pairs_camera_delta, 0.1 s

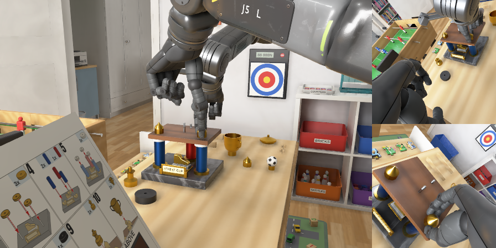R 40 18 880, 0 97 25, 2 -25 97, 18, tips 14 31 124, 24 62 125, 7 65 125, -10 43 56, -22 41 51. L 1 -24 592, 12 94 32, 53 22 -82, 28, tips 16 -17 107, 16 -76 108, 6 -44 74, -10 -40 66, -21 -39 60. Base. Camera 1125, 0 -97 -25

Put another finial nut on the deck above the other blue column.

R: position x=+0 y=+1 z=+0 rotation rx=+0.0 ry=-3.6 rz=-1.0 grip=+1 thumb thumb_x=+0 thumb_y=+0 thumb_z=+0 index index_x=+0 index_y=+0 index_z=+0 middle middle_x=+0 middle_y=+2 middle_z=+0 ring ring_x=+0 ring_y=+0 ring_z=+0 little little_x=+0 little_y=+0 little_z=+0 | L: position x=+0 y=+0 z=+0 grip=-1 thumb thumb_x=+0 thumb_y=+0 thumb_z=+0 index index_x=+0 index_y=+0 index_z=+0 middle middle_x=+0 middle_y=+0 middle_z=+0 ring ring_x=+0 ring_y=+0 ring_z=+0 little little_x=+0 little_y=+0 little_z=+0 | base forward=+0 left=+0 turn_left=+0.0
